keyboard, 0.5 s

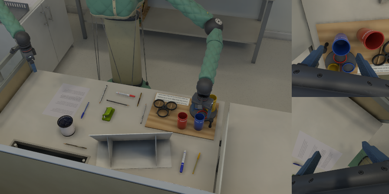R -770 1298 1540, 0 100 0, -48 0 88, 110. L 276 1369 1172, 0 100 0, -85 0 53, 85. Base. Camera 1519, -2 72 69, 100 3 0

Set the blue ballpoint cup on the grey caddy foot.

L> a1 f42 w3
